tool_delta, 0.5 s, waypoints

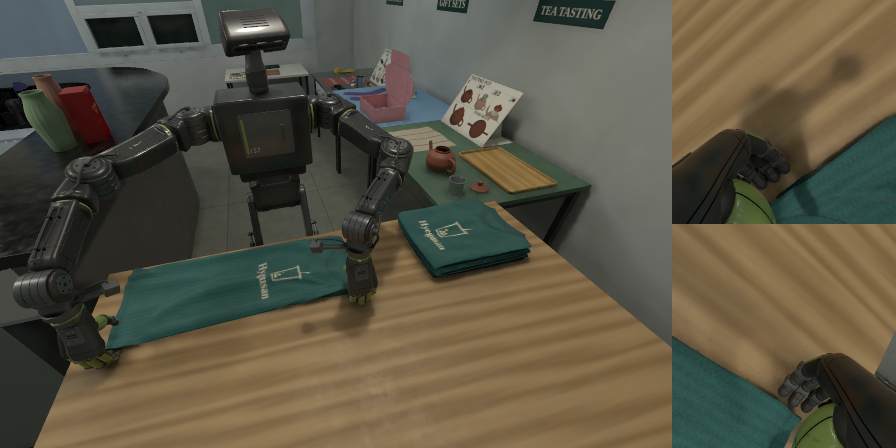R -552 653 392, -14 83 54, 21 56 -80, 55, tips 15 10 124, 21 82 125, 4 79 125, -13 81 122, -28 84 109. L 21 652 543, -14 83 55, -21 -56 80, 56, tips 15 -10 124, 21 -81 126, 4 -80 125, -13 -80 122, -28 -85 110. Base. Camera 1488, -2 63 78, 100 3 0

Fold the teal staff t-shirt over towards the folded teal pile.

R499506452458500500502t500500500i500501500m500504500r501503500l500502500 L500494454542500500503t500500500i500497500m500496500r500495499l500499500 B500500500
